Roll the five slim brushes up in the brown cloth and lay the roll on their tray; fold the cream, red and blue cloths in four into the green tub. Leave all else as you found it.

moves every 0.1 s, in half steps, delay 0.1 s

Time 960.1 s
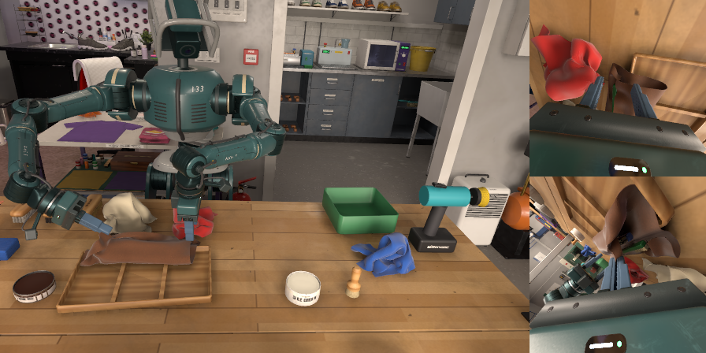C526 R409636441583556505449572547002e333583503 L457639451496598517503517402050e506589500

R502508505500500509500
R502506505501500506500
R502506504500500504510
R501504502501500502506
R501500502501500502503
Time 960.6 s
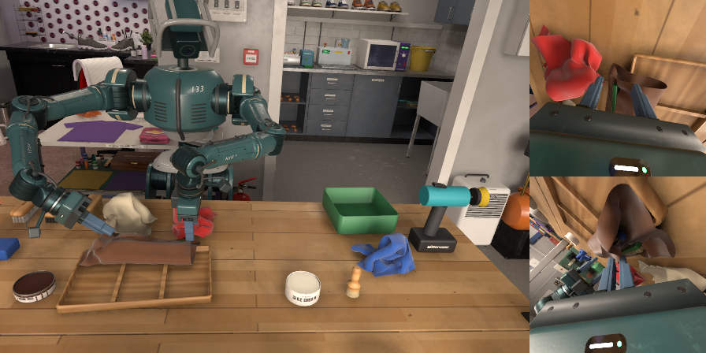C526 R410638442579561505445569547011e333581503 L457639451496598517503517402050e506589500

hold
hold
hold
R499500498500500500506 L500498500
L500496500498500501500
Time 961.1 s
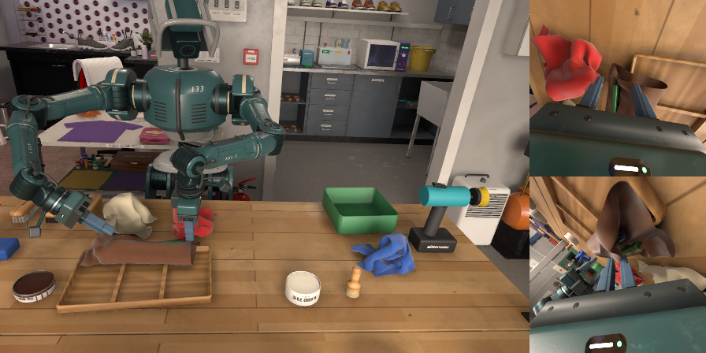C526 R410638442579561505444568548015e333581503 L457639451496598517503517402050e506589500

R500500500500500500505 L500492500494500501500
L501486497492500501500
L501484497491500500500
R495496504499500503500 L501486497491498500500
R492494506499500507504 L499488498494500501500
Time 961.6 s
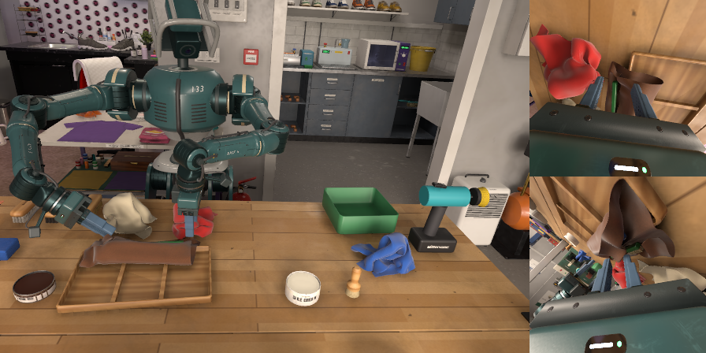C526 R410638442579561505444568548022e333581503 L457636450496599511503511401050e508588501

R486492508500500509500 L499492498496500500500
R485490511501500508500
R484484509501500506500
R484482509
R485478506
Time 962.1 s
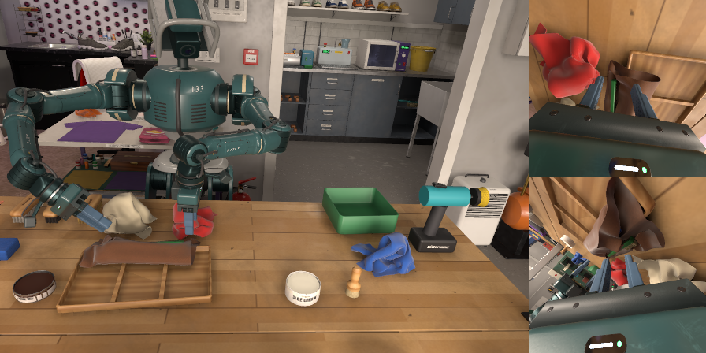C526 R406635445575566505440564547026e330576505 L457635450496600508504508400050e510588501

R485478506
R487480506
R490484507
R495490502
hold
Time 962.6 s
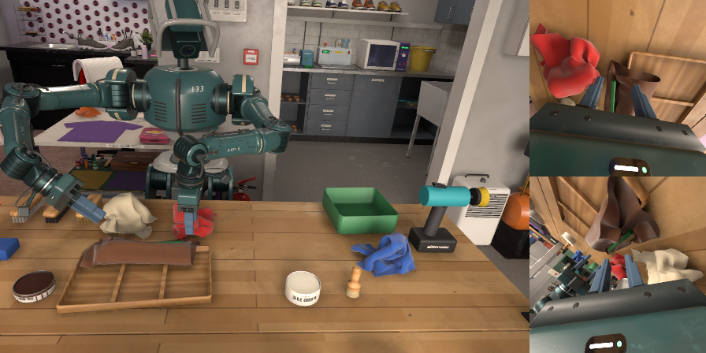C526 R402630446575566505440564547026e327573508 L457635450496600508504508400050e510588501

hold
hold
R496490500 L499504503500498500494
R488480499500500500503 L497508503497496499488
R484472498 L497510503497492497500
R481468497 L495512502495490498493
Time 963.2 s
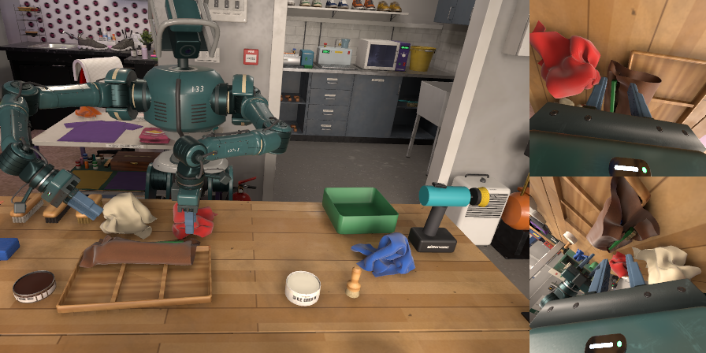C526 R401626446575566505440564547029e326572508 L457636451497600507506507400038e510588501

R481462495 L495516502495490498500
R481462495 L495516504495490498494
R481464497 L495514504494492496500
R483466496 L493512505497492497494
R486470497 L495510502497492497500
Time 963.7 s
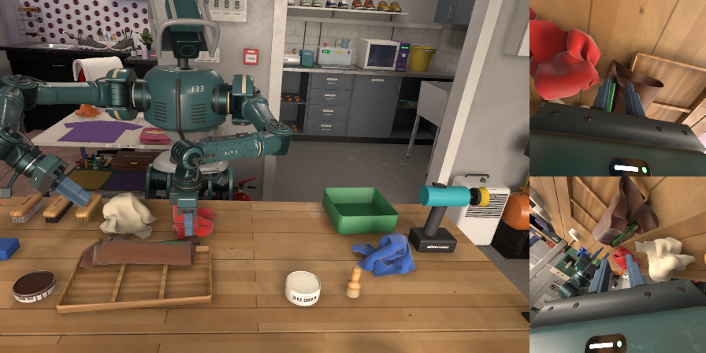C526 R395617445574567505440564547029e324568510 L455640452499600502515502401021e511590502

R488478499 L496508502497494499500
R494488501 L497506503
hold
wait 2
R502500499499500498500
R507496495498502496500e505494496
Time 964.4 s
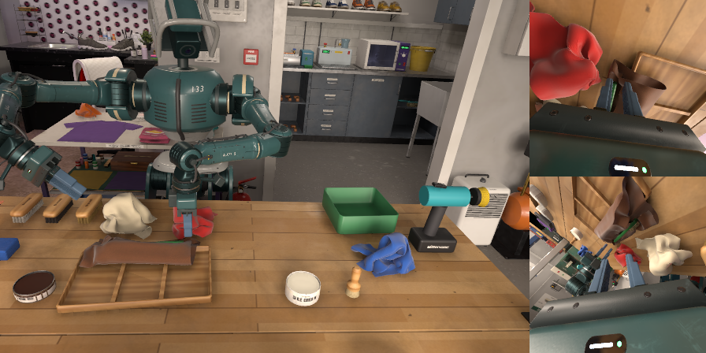C526 R393613445575567505440564547029e324567511 L455641452500600500519501402019e511591502

R514490492499504494500
R524482485497510488500
R534474478497514484500
R540464472497518479500e505500496
R546456467496522476500e504496498
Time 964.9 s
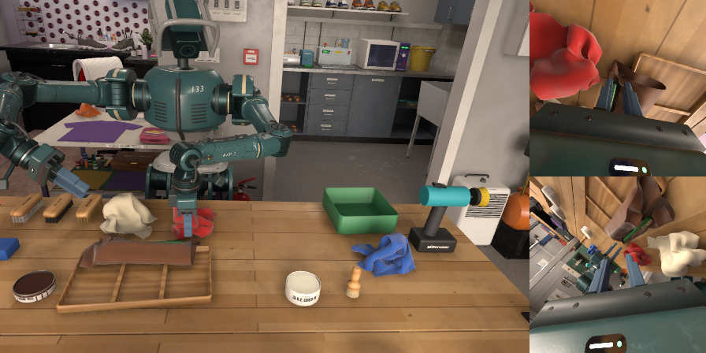C526 R398609441580560499449570550029e324567511 L455641452500600500519501402019e511591502

R547448462496526471500e505496496
R547440458499528468500e507498495
R545434452502534464500e505502496
R538430448505538461500e505502496
R531430445508540459500e507502495
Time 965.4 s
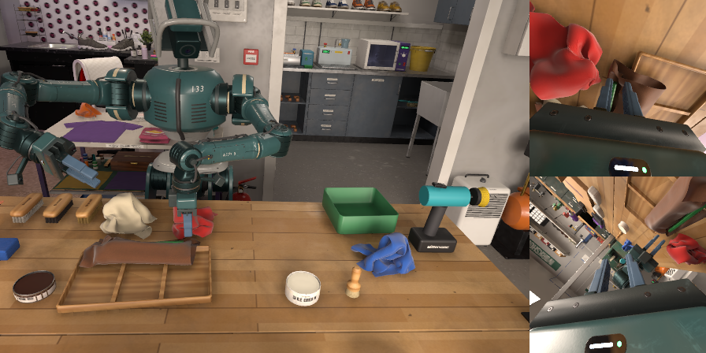C526 R411594430590536476484580558029e326566510 L455641452500600500519500402019e511591502

R521434443515544459500e507500495
R510442443519546459500e507502495
R500452445524548461500e507502495
R490468448529550461500e507502495
R484484453534550463500
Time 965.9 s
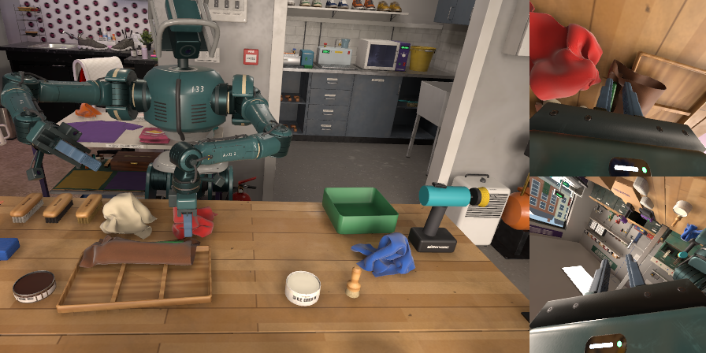C526 R416577415581510442539566565029e328566508 L455641452500600500519501402019e511591502

R479506461540550467500
R475520474544548470500
R472536486546546475500e510498493
R474550500550544480500e510500493
R477562517553542486500e510500493
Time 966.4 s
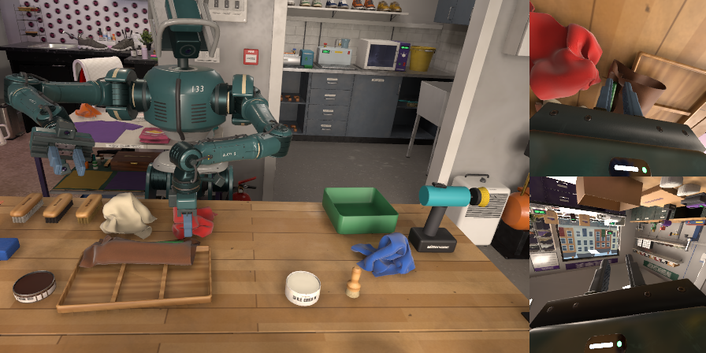C526 R411579406550518415581524553029e330566506 L455641452500600500519501402019e511591502

R481570532552538490500e510500493
R484572544554534494500e512500493
R486570557554530498500e507498497
R488564567551526502500e507496497
R489558570548522505500e510502493
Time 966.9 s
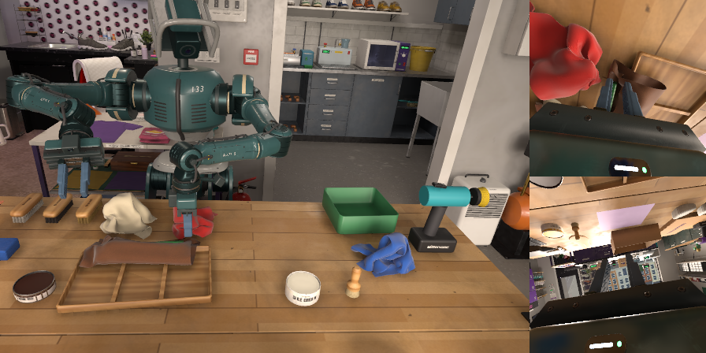C526 R406598416524557422596496526029e333566505 L455641452500600500519501402019e511591502

R492550571544518507500
R492542571541514508500
R492532567534510509500
R491524559530508509500
R492518552526506508500
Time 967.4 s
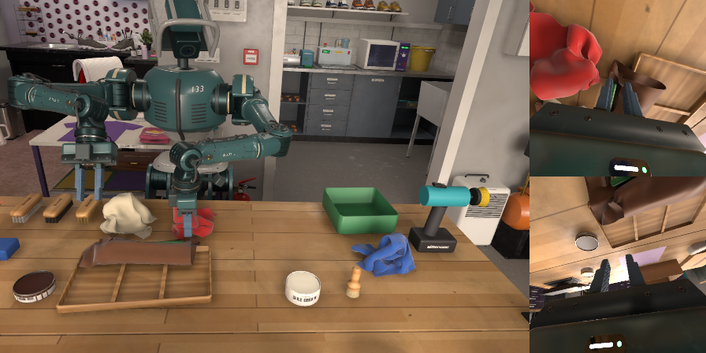C526 R403611435508585448600495508029e335566504 L455641452499600500519501402019e511591502

R494512542520506506500
R497508528513504505500
R498504516508502503500e503508497
R499502507e501508497
hold
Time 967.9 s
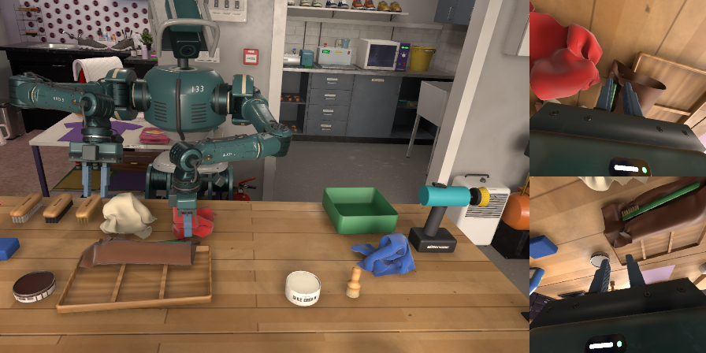C526 R402614445501593462600500503029e335566503 L455641452499600500519501402019e511591502

hold
L497506499
L494512501
L490516502
L490516502
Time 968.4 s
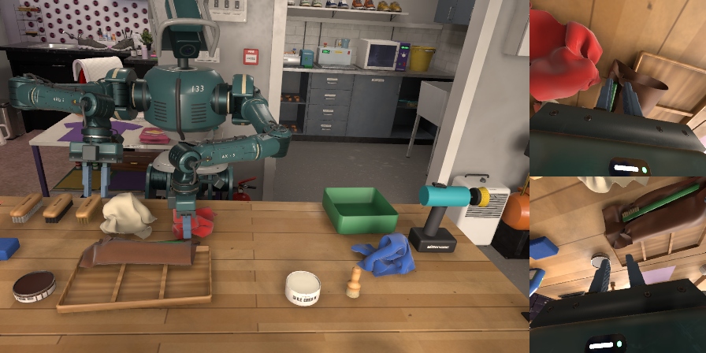C526 R401614445501593462600500503029e335567503 L454643452499600501519501402019e510592502

L492516501499500498500
L494514501
L496508502
hold
hold
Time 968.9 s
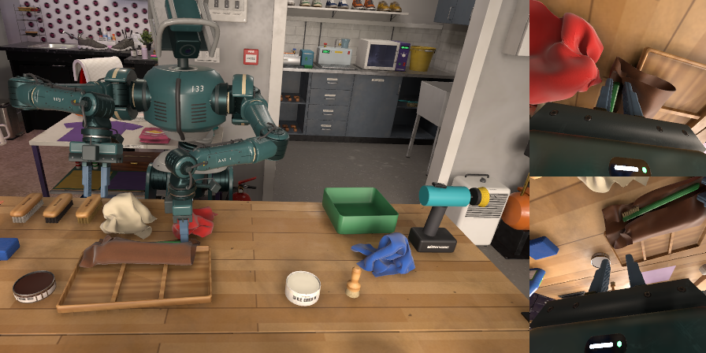C526 R401614445501593462600500503029e335567503 L452646452500600500519500402019e509593502

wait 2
L500504500
L500508500
L500512500
L499512498
L499510498
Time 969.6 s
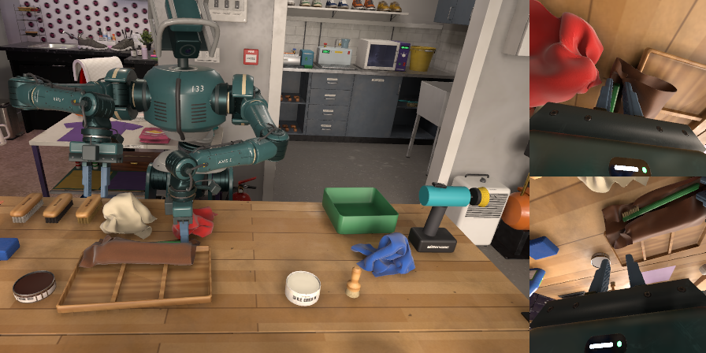C526 R401614445501593462600500503029e335567503 L452648453500600500519500402019e509594502

L500510500
L500508500
hold
hold
hold
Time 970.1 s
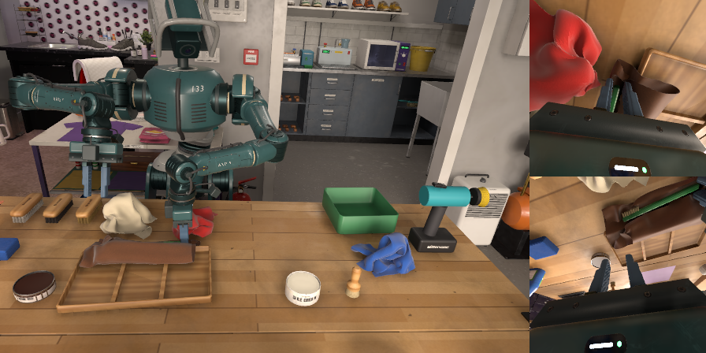C526 R401614445501593462600500503029e335567503 L452650452500600500519500402019e508595502

hold
L500502500500500500491
hold
hold
L500500500500500500494
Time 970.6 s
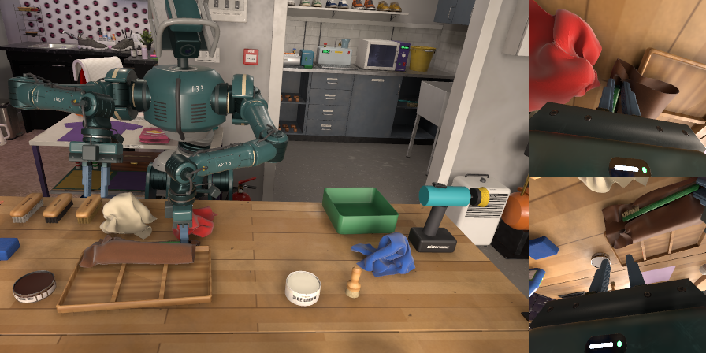C526 R401614445501593462600500503029e335567503 L452650452500600500519500402013e508595502

hold
L500500500500500500495
hold
hold
hold
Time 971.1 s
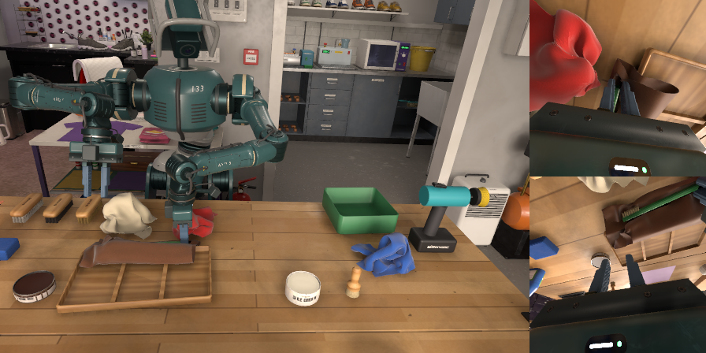C526 R401614445501593462600500503029e335567503 L452650452500600500519500402012e508595502

hold
hold
L500496500500498500500
L500494500
L501494497500498500500
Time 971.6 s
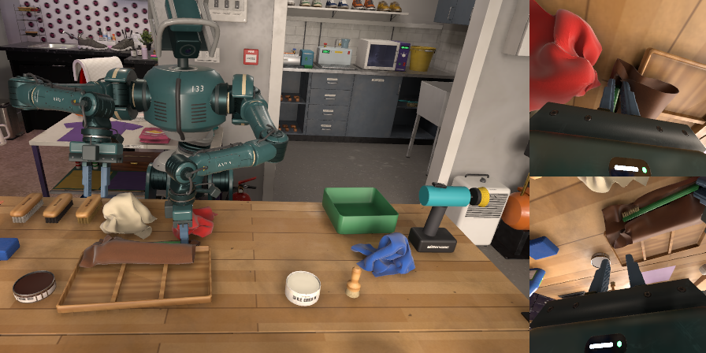C526 R401614445501593462600500503029e335567503 L452650452500600500519500402012e508595502

L501494497
L499492498
L498490496
L500490496
L502490495
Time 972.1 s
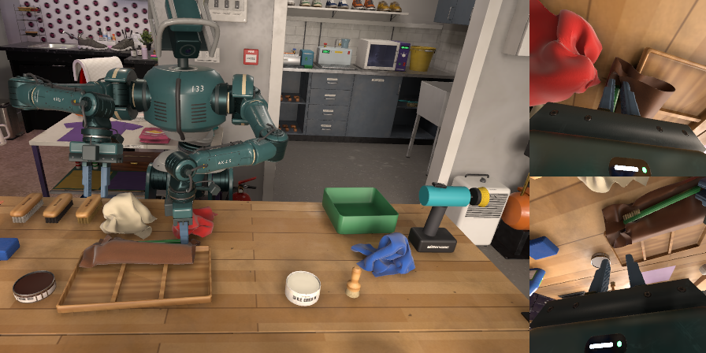C526 R401614445501593462600500503029e335567503 L452648452500600500520500402012e508594502

L504490494
L502492495
L500494496
hold
hold
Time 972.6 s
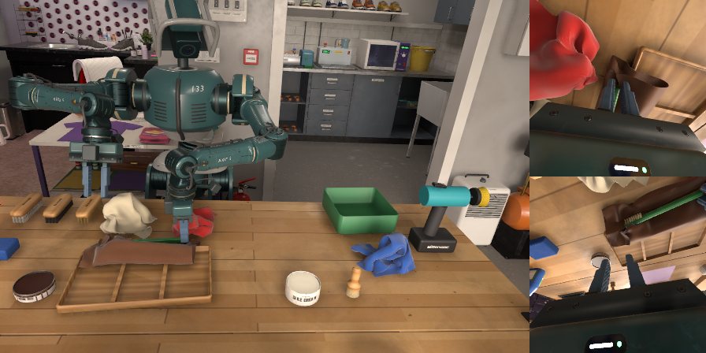C526 R401614445501593462600500503029e335567503 L452645450500600500520500402012e508593501

hold
hold
hold
L502500499
hold
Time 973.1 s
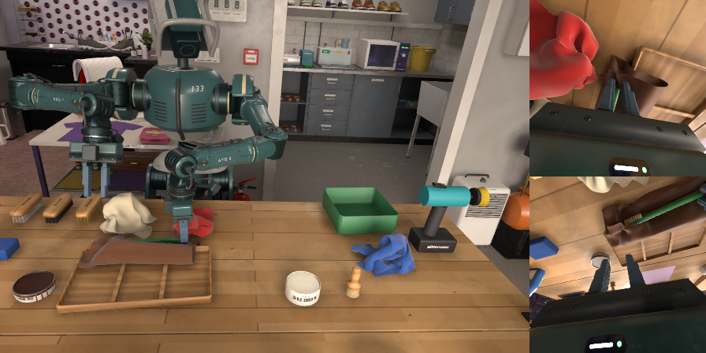C526 R401614445501593462600500503029e335567503 L452645450500600500520500402012e507593501

hold
hold
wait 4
R500502500
R502506499 L502500504e507494501
R504512498 L504498509500502500500
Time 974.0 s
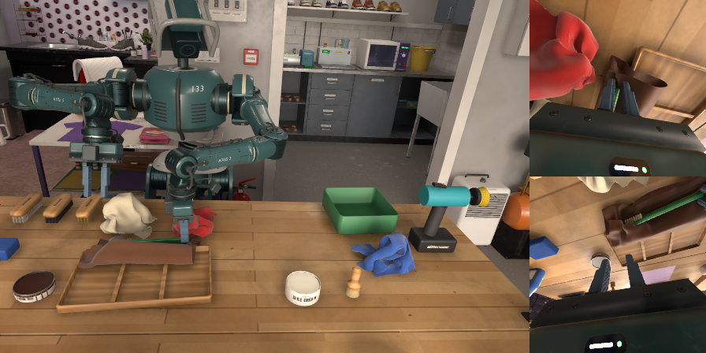C526 R401614445501593462600500503029e335567503 L453645450500600500520500402012e508593501

R504516498498500501500 L507496510501504502500
R505520498 L508494509501506502500
R507524497497500499500 L515494509498504501500
R507524497496500500500 L518494507497504499500
R505524498 L527494506496502500500
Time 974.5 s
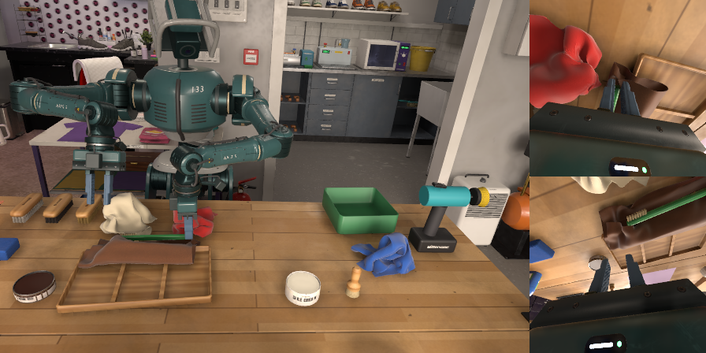C526 R403619444501592461600500503029e336569503 L455644453500600499517499401012e512592502

R505524498497500499500 L533492505495502498500
R507522497497500499500 L537492505493502499500
R505518498 L539492505493502499500
R505516498498500501500 L542494506491502500500
R504514498 L544494505490502498500
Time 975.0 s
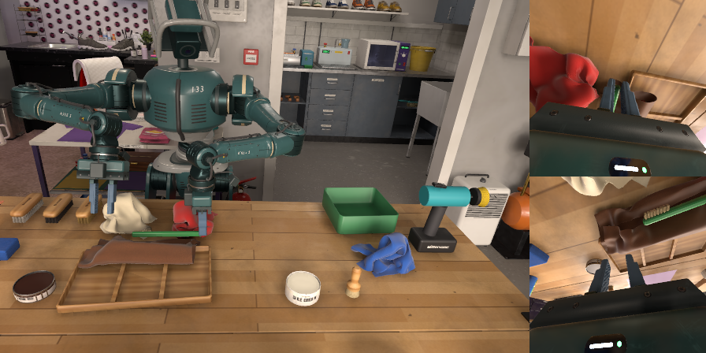C526 R405625444501591459600500503029e337572502 L465642454501600493515493401012e521591506

L543496503491502500500
L540498502493500499500
L542500501493500499500
L542500501493502499500e535492524
L542500501493502499500
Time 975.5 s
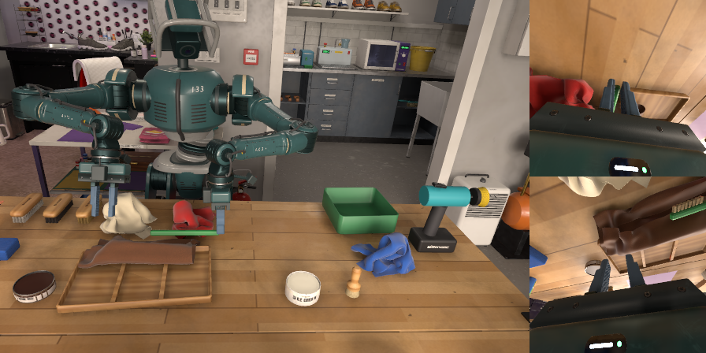C526 R405626444501591458600500503029e337573501 L477641455502599485513485402012e531591512

L543500499491500500500
L545500498491500500500
L546500500493500499500
L546500500493500499500
L543502499491500500500
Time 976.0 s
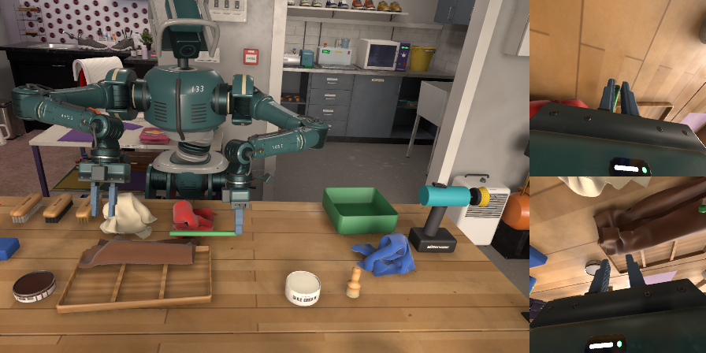C526 R405626444501591458600500503029e337573501 L488641455503598478513478403012e540590520

L540502496493502499500
L535500496493502499500
L531500497493500499500
L527502497493500499500
L524502494493500499500
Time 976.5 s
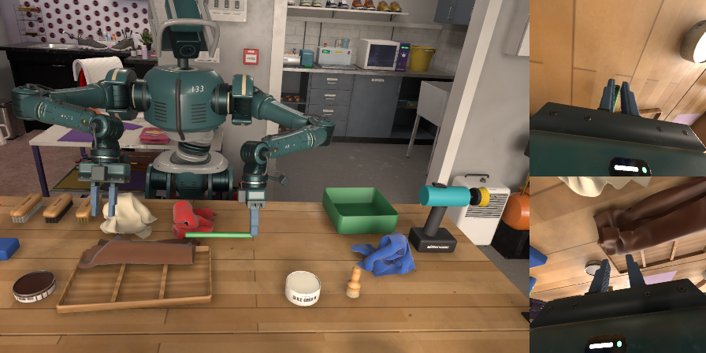C526 R405626444501591458600500503029e337573501 L499642454504595470512470405012e546590527

L521504493496502500500
L518506492496502500500
L517508488494500501500
L516508486494500501500
L515508489496502500500
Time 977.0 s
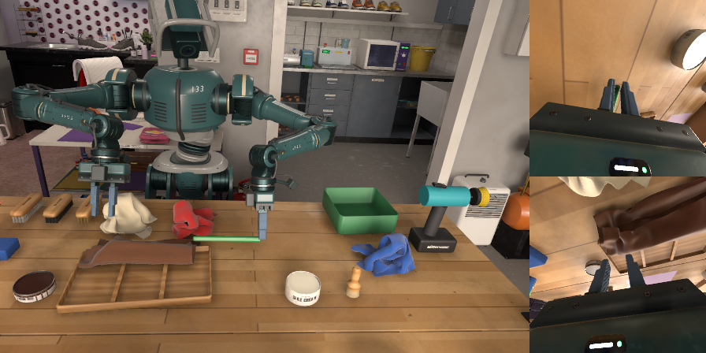C526 R405626444501591458600500503029e337573501 L504643452504594465511465407012e549591530

L511508491497502499500
L508506492497500499500
hold
hold
L500500500
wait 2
L502500495509500500500
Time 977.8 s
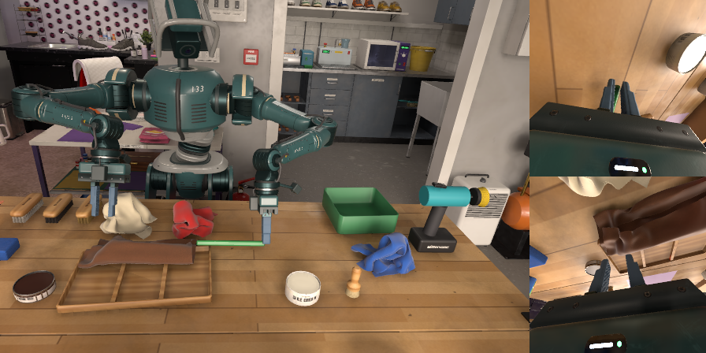C526 R405626444501591458600500503029e337573501 L507645450504593463510463408012e549591531

L505498487520500500500
L507498482527500501500
L507498482529500501500
L504496485526500500500
L501496488520500500500e470488467
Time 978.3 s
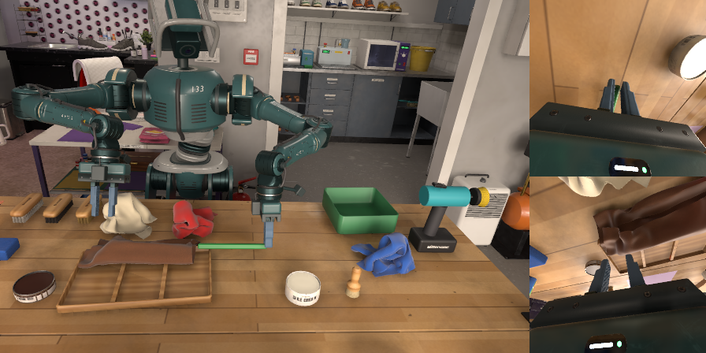C526 R405626444501591458600500503029e337573501 L508644446503598481510480402012e543590523

Re502496499 L499498492513500499500
L496500495505498498500
L493502499501498497500
L489502500501500497500
L488500499
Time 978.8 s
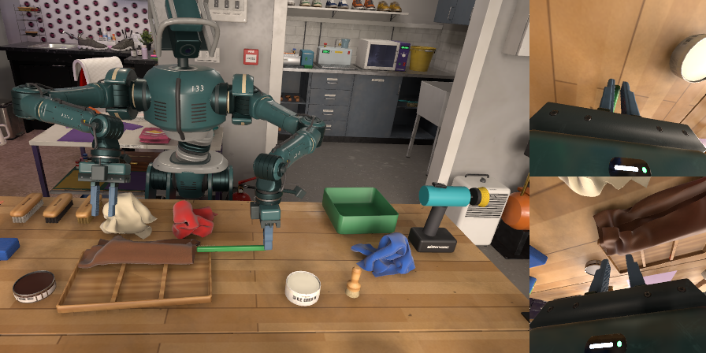C526 R405626444501591458600500503029e337572501 L508644444505600491511491401012e537588517

R500500500 L488500499
L487502501
L485500500
L487500499
L488500499
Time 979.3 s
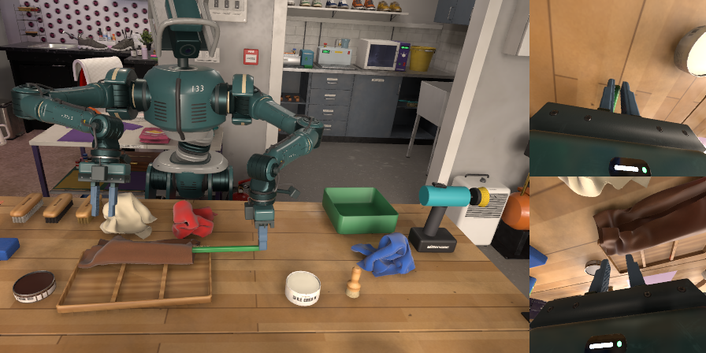C526 R405626444501591458600500503029e337572501 L504644444505600492510491401012e536589516

L491500500
L494500501
L496500500
hold
hold
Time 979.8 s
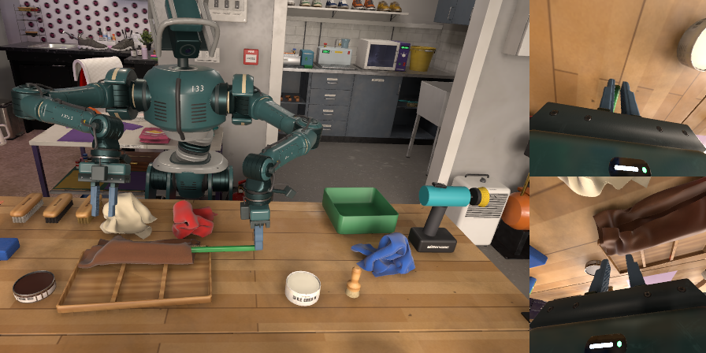C526 R405626444501591458600500503029e337572501 L502644444505599492510491401012e535589515

hold
hold
L500498500496500500500
L500498500492500501500
L501496502487500501500
L501496502485500500500
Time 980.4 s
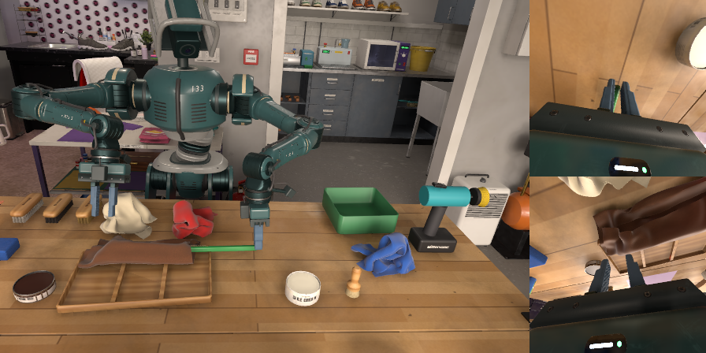C526 R405626444501591458600500503029e337572501 L502644444505599487510487401012e536589516

L500496500482500499500
L498496501480500500500
L499498503480502500500
L499498503480502500500
L501498502478500501500
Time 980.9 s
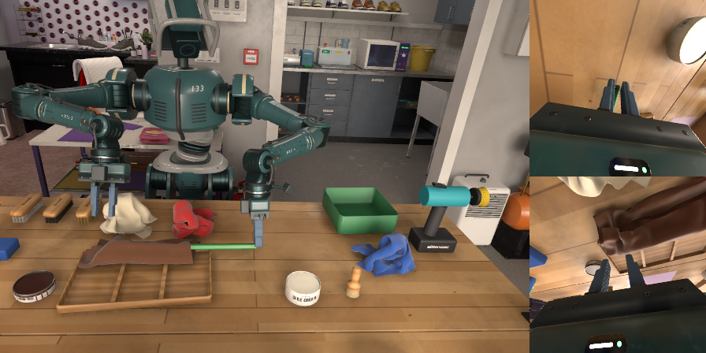C526 R405626444501591458600500503029e337572501 L502643444506595470509470405012e542590521

L501498502478500501500
L499500503480502500500
L500500504485502500500
L500500504489500500500
L498500505
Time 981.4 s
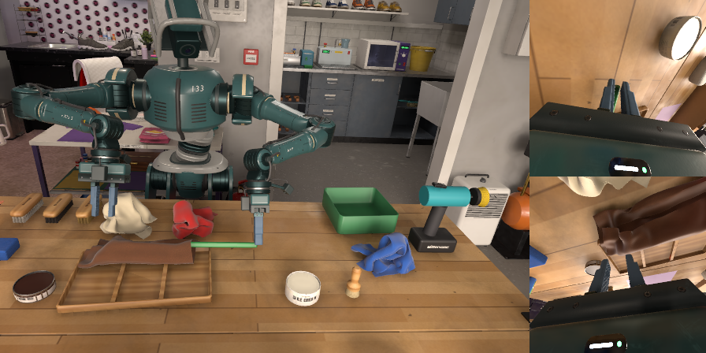C526 R405626444501591458600500503029e337572501 L502643445505588454509453412012e547591528

L499502507497500499500
L499502507497500499500
L499502507497500499500
L498502505
L499502503498500501500
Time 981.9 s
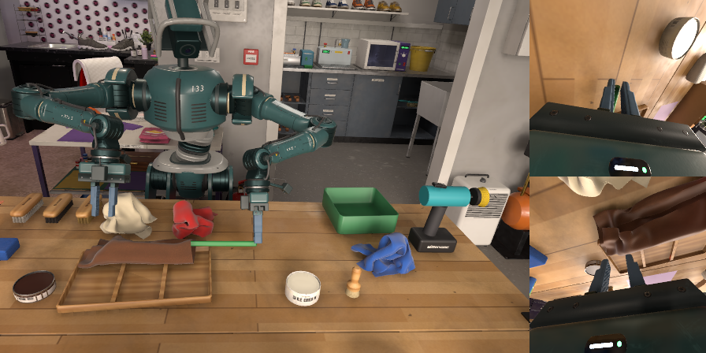C526 R405626444501591458600500503029e337572501 L501643447506587451509451414012e548591530

hold
hold
hold
L497500503
L496500506
L494502507
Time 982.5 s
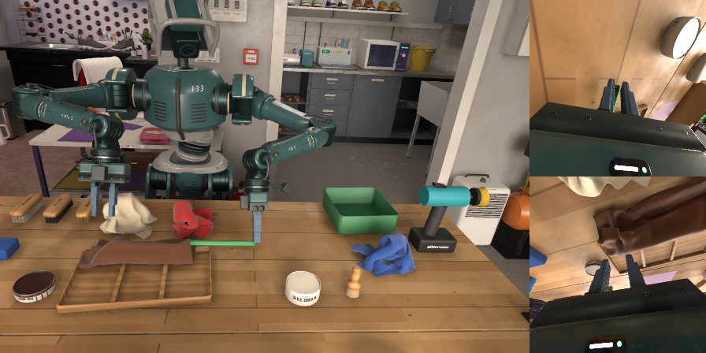C526 R405626444501591458600500503029e337572501 L501643447506587450509450414012e549592530

L493502505
L491502504
L490504502502500499500
L489504500
L489502500504500500500
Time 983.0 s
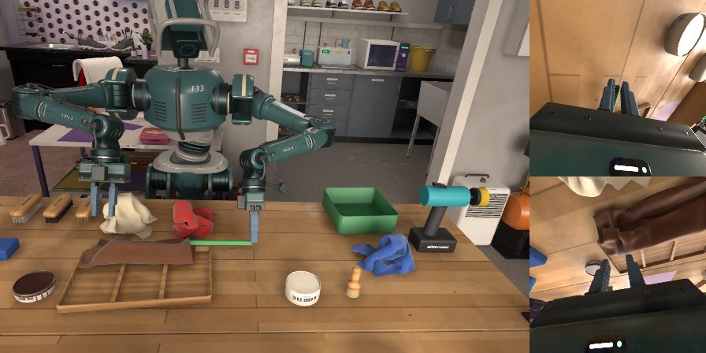C526 R405626444501591458600500503029e337572501 L499644449506587451509451413012e548592529

L487502501
L487502499503500501500
L485502500505500502500
L484500498505500502500
L482500499504500500500
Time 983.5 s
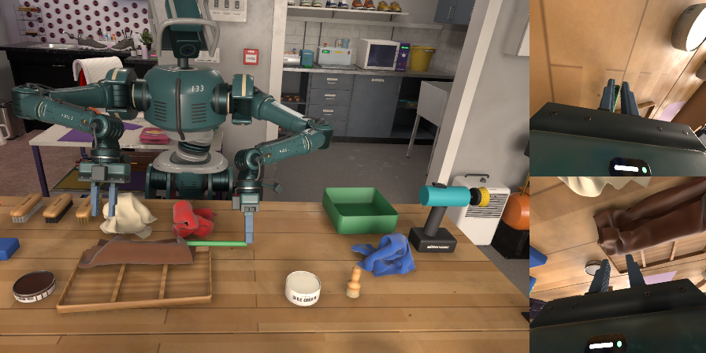C526 R405626444501591458600500503029e337572501 L495645449505589455509454412012e546592527

L480500500506500499500
L479500498507500501500
L481500497507500501500
L480500500507500501500
L483500501
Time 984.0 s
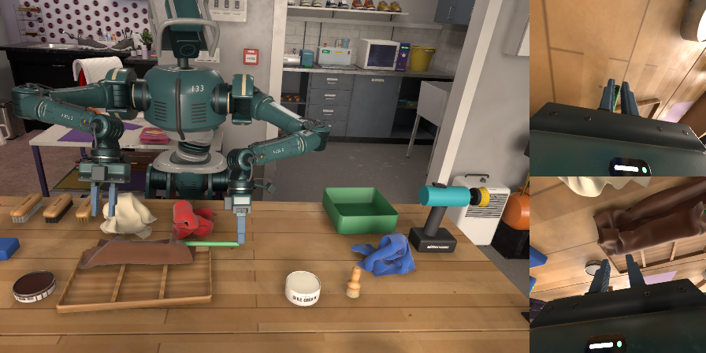C526 R405626444501591458600500503029e337572501 L490645448505592460509460409012e542593522

L487500499504500500500
L490500498
L493500499
hold
hold
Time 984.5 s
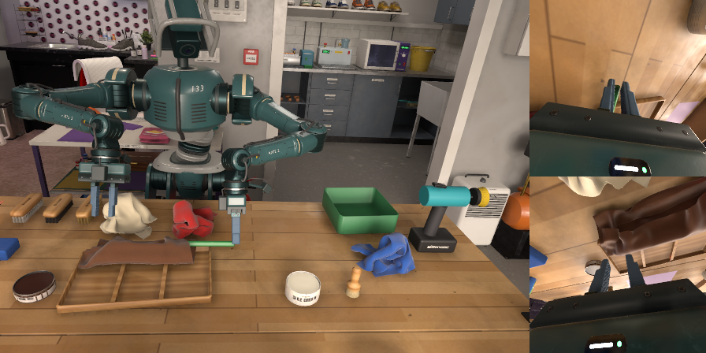C526 R405626444501591458600500503029e337572501 L487645448505593463509462408012e539593520

hold
L502496499491500500500
L504492498478500499500
L504490500471502499500e523496523
L506490499469502498500
L504488498471500499500
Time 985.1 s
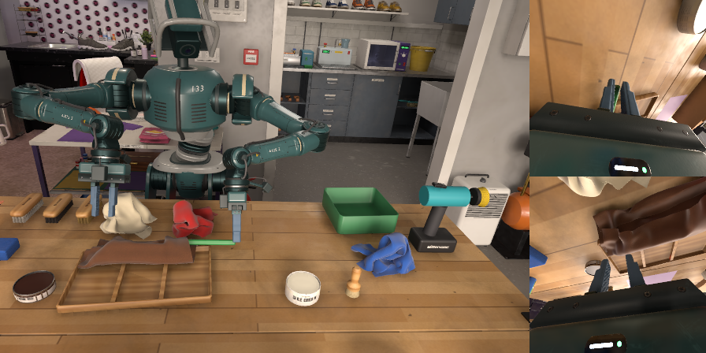C526 R405627444501591458600500503029e337573501 L487643448505587450509450414012e543593523

L502492499476500500500
L497496497484500498500
L492500497490498498500
L488502497494498496500
L484502498
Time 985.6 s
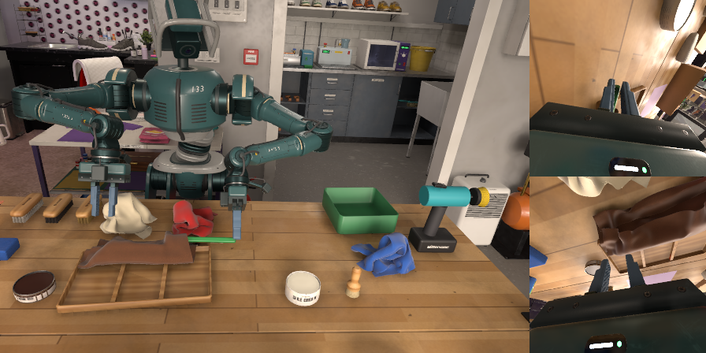C526 R405626444501591458600500503029e337573501 L487642447507575435508434425012e545594526

L479504498499498498500
L479504496501498497500
L477506497501498497500
L477504497
L480504500
